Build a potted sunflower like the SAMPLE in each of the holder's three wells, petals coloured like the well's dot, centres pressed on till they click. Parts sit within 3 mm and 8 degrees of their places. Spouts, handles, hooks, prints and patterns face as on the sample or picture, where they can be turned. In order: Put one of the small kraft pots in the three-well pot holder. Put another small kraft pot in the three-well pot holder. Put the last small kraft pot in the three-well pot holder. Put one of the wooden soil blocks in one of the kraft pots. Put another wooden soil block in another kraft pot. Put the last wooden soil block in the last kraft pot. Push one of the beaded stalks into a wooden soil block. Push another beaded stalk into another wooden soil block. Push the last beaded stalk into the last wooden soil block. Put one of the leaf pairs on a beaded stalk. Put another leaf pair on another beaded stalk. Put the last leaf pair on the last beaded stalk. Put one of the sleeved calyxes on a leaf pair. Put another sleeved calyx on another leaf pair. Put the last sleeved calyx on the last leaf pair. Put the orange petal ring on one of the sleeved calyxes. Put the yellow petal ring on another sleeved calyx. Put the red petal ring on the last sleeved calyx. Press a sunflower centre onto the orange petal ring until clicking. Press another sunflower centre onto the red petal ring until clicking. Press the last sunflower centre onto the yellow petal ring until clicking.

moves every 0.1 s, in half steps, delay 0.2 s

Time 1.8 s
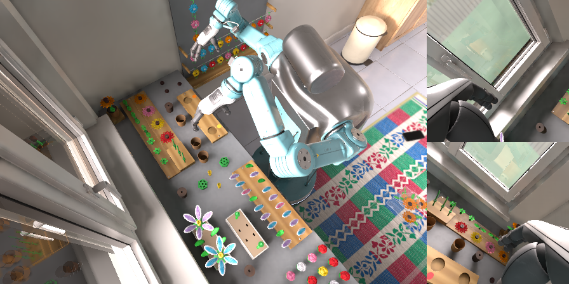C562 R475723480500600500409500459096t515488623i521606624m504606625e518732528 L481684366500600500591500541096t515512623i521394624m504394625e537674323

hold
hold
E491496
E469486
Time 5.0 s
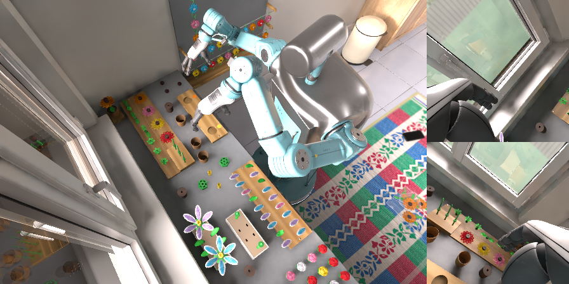C562 R463733464503600495413500451096t515488623i521606624m504606625e508738520 L481684366500600500591500541096t515512623i521394624m504394625e537674323

R473528437503488503500e468508467
R479528440502488504500
R484522444502490504500
R487520450503490503500
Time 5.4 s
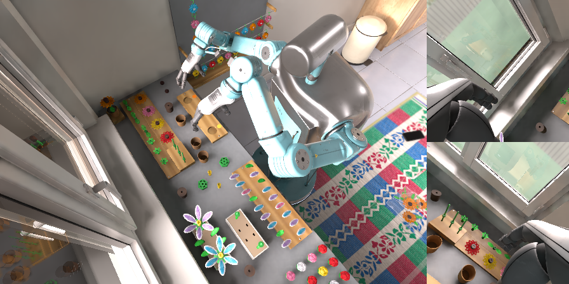C562 R457739451503600497417501444096t515488623i521606624m504606625e501739513 L481684365500600500591500541096t515512623i521394624m504394625e537674323

R489516459504492504500e479496481
R492512468504494504500e485496489
R495508479502496504500e491496495
Re496500496
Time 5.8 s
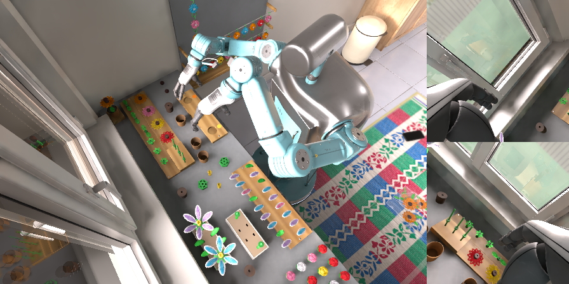C562 R454743441501600500421501439096t515488623i521606624m504606625e496739508 L481684365500600500591500541096t515512623i521394624m504394625e537674323

R500500497500498500500
hold
hold
E501500
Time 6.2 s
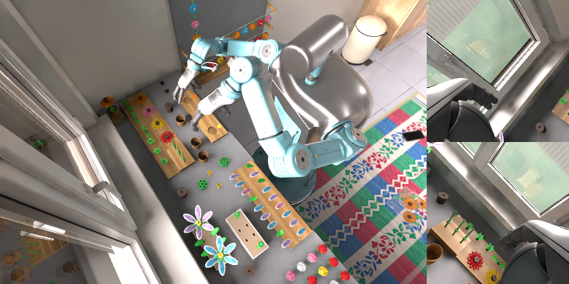C562 R454744439500600500422500437096t515488623i521606624m504606625e495739508 L481684365500600500591500541096t515512623i521394624m504394625e537674323

E512504
E537512
E571523
E603534
E627542
